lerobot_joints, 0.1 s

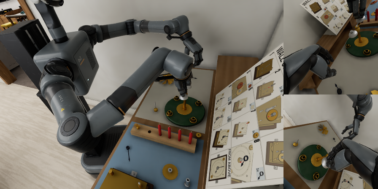R joints 53 69 -37 108 99 -70 -38, 586 -187 175, 17 -7 -98, 18 98 -4, 3, tips 17 34 123, 24 53 125, 6 55 125, -14 42 57. L joints 72 48 -57 86 83 -60 1, 683 60 164, 0 -1 -100, -64 76 -1, 26, tips 17 -25 124, 25 -68 124, 6 -68 124, -13 -40 66. Torso joints 563. Base. Camera 475 -691 629, -11 74 -66, 99 2 -14
{"right_j1.pos": 52.6, "right_j2.pos": 69.1, "right_j3.pos": -37.3, "right_j4.pos": 107.6, "right_j5.pos": 98.9, "right_j6.pos": -70.1, "right_j7.pos": -37.7, "right_grip.pos": 3, "right_thumb_x.pos": 16.7, "right_thumb_y.pos": 34.3, "right_thumb_z.pos": 123.2, "right_index_x.pos": 24.0, "right_index_y.pos": 53.0, "right_index_z.pos": 124.8, "right_middle_x.pos": 5.6, "right_middle_y.pos": 54.9, "right_middle_z.pos": 124.5, "right_ring_x.pos": -13.5, "right_ring_y.pos": 42.3, "right_ring_z.pos": 56.6, "left_j1.pos": 71.7, "left_j2.pos": 47.6, "left_j3.pos": -57.4, "left_j4.pos": 86.4, "left_j5.pos": 82.7, "left_j6.pos": -60.4, "left_j7.pos": 1.3, "left_grip.pos": 27, "left_thumb_x.pos": 16.5, "left_thumb_y.pos": -25.3, "left_thumb_z.pos": 123.5, "left_index_x.pos": 25.4, "left_index_y.pos": -67.5, "left_index_z.pos": 124.2, "left_middle_x.pos": 5.6, "left_middle_y.pos": -67.8, "left_middle_z.pos": 124.5, "left_ring_x.pos": -13.1, "left_ring_y.pos": -39.9, "left_ring_z.pos": 66.2, "t1.pos": 563.3, "forward.pos": 0.0, "left.pos": 0.0, "turn_left.pos": 0.0}

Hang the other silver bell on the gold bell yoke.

{"right_j1.pos": 49.6, "right_j2.pos": 69.9, "right_j3.pos": -35.2, "right_j4.pos": 107.5, "right_j5.pos": 101.5, "right_j6.pos": -67.6, "right_j7.pos": -40.0, "right_grip.pos": 0, "right_thumb_x.pos": 17.9, "right_thumb_y.pos": 44.1, "right_thumb_z.pos": 120.4, "right_index_x.pos": 24.1, "right_index_y.pos": 48.5, "right_index_z.pos": 122.7, "right_middle_x.pos": 5.6, "right_middle_y.pos": 49.8, "right_middle_z.pos": 122.5, "right_ring_x.pos": -13.3, "right_ring_y.pos": 41.6, "right_ring_z.pos": 57.1, "left_j1.pos": 71.7, "left_j2.pos": 47.6, "left_j3.pos": -57.4, "left_j4.pos": 86.4, "left_j5.pos": 82.7, "left_j6.pos": -60.4, "left_j7.pos": 1.3, "left_grip.pos": 26, "left_thumb_x.pos": 16.6, "left_thumb_y.pos": -25.4, "left_thumb_z.pos": 123.6, "left_index_x.pos": 25.4, "left_index_y.pos": -67.0, "left_index_z.pos": 124.3, "left_middle_x.pos": 5.6, "left_middle_y.pos": -67.5, "left_middle_z.pos": 124.5, "left_ring_x.pos": -13.2, "left_ring_y.pos": -39.9, "left_ring_z.pos": 66.3, "t1.pos": 563.3, "forward.pos": 0.1, "left.pos": 0.0, "turn_left.pos": 0.0}
